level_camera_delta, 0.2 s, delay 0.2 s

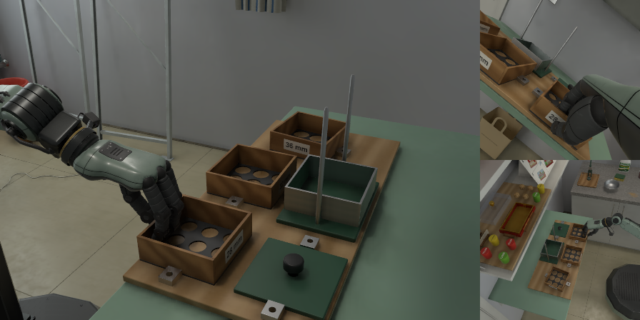R -128 464 644, 31 95 -10, 90 -32 -29, 0, tips 20 46 148, 27 66 150, 5 64 149, -16 62 145. Camera 505, 0 48 88, 100 1 0

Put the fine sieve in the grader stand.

R500489499500500499500t502517494i500490496m500496498r500497499
